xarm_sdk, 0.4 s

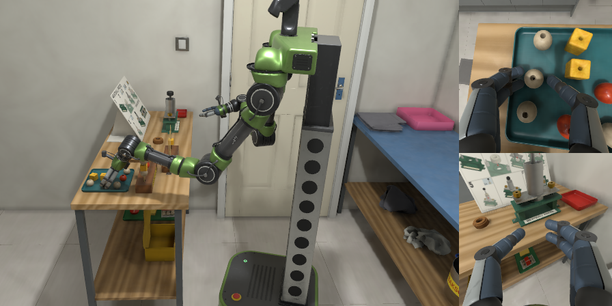R 502 -555 121, 93 -14 -34, -15 -99 0, 32, tips 0 -26 146, 12 24 147, -12 24 147. L 750 178 25, 50 24 -83, 25 -96 -12, 36, tips 0 27 146, 12 -26 147, -12 -26 146. Base. Camera -45 1581 904, 16 -89 -42, -98 -20 4
right.set_servo_cartesian([502.4, -555.1, 120.8, 179.6, -69.9, -8.1])
right.set_gripper_position(217)
right.move_thumb(0.0, -25.6, 145.9)
right.move_index(11.5, 23.5, 146.9)
right.move_middle(-11.5, 23.8, 146.6)
left.set_servo_cartesian([750.3, 178.5, 25.2, -171.7, -32.9, 10.2])
left.set_gripper_position(246)
left.move_thumb(0.0, 27.4, 145.8)
left.move_index(11.5, -26.4, 146.8)
left.move_middle(-11.5, -26.1, 146.2)
base.move(0.0, 0.0, 0.0)

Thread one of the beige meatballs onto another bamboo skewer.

right.set_servo_cartesian([502.5, -555.0, 120.8, 179.6, -69.9, -8.1])
right.move_index(11.5, 23.6, 146.8)
right.move_middle(-11.5, 23.9, 146.6)
left.set_servo_cartesian([750.2, 178.6, 25.2, -171.7, -32.8, 10.2])
left.set_gripper_position(154)
left.move_thumb(0.0, 19.0, 145.8)
left.move_index(11.5, -18.6, 146.8)
left.move_middle(-11.5, -19.3, 146.7)
